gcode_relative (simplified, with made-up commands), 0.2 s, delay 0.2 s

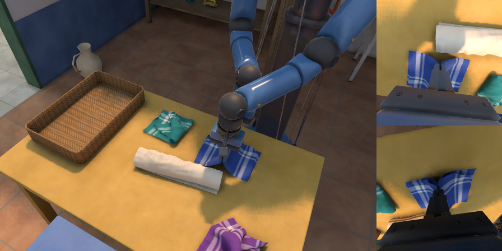R 437 -65 68, 24 2 -97, -6 100 0, 3. L 541 -58 70, 0 0 -100, 6 -100 0, 3. Base. Camera 1102 100 810, -61 -32 -72, -48 88 2

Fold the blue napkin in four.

T1 G91 G1 X-1.0 Y-13.3 Z20.4 A0.0 B0.0 C-0.3 S0.3
T2 G91 G1 X-1.3 Y-14.3 Z20.1 A-0.1 B0.0 C-0.4 S0.5
